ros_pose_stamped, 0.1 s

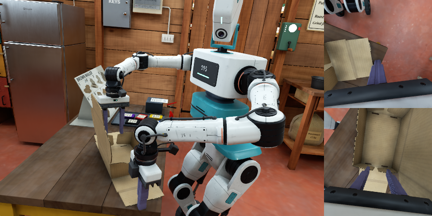R 528 -65 81, 0 8 -100, 99 12 1, 59. L 504 325 12, 1 -2 -100, -10 99 -3, 0. Base. Camera 681 859 541, -36 -87 -34, -93 35 8
right_pose: {position: {x: 0.5284, y: -0.0649, z: 0.0809}, orientation: {x: -0.662, y: -0.749, z: -0.030, w: 0.024}}
right_gripper: {position: 0.0588}
left_pose: {position: {x: 0.5036, y: 0.3248, z: 0.0121}, orientation: {x: -0.049, y: 0.999, z: -0.012, w: 0.004}}
left_gripper: {position: 0.0000}
base: {forward: 0.0000, left: 0.0000, turn_left: 0.000}

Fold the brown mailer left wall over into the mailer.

right_pose: {position: {x: 0.5276, y: -0.0665, z: 0.0653}, orientation: {x: -0.662, y: -0.749, z: -0.024, w: 0.026}}
right_gripper: {position: 0.0610}
left_pose: {position: {x: 0.5056, y: 0.3130, z: 0.0077}, orientation: {x: -0.049, y: 0.999, z: -0.013, w: 0.002}}
base: {forward: 0.0001, left: 0.0000, turn_left: 0.000}
